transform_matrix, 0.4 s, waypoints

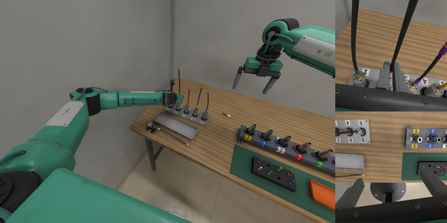R 681 -166 360, 0 0 -100, 0 -100 0, 110. L 825 171 133, 85 -16 -50, -18 -98 1, 7. Camera 135 26 661, 68 23 -70, 32 -95 0
right matrix: 1.000 0.000 -0.002 0.681 0.000 -1.000 -0.001 -0.166 -0.002 0.001 -1.000 0.360; gripper: 0.110
left matrix: 0.492 -0.183 0.851 0.825 -0.082 -0.983 -0.164 0.171 0.867 0.011 -0.499 0.133; gripper: 0.007

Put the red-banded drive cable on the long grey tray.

right matrix: 1.000 0.000 -0.001 0.681 0.000 -1.000 -0.001 -0.166 -0.001 0.001 -1.000 0.360
left matrix: 0.542 0.221 0.811 0.727 0.323 -0.946 0.042 0.158 0.776 0.239 -0.584 0.136; gripper: 0.000
